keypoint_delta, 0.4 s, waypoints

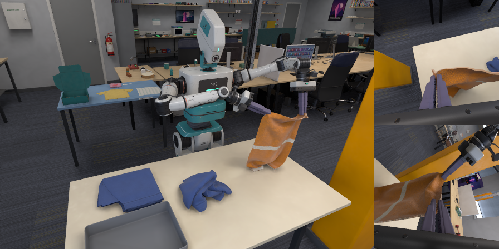R 421 464 1043, 92 37 -9, 27 -81 -53, 6. L 625 478 1076, 5 93 -37, -96 -6 -28, 4. Base. Camera 1635, 0 46 89, 100 -1 0

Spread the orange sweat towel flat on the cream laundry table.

R489462476498499482493498468 L490464492504484470495484466
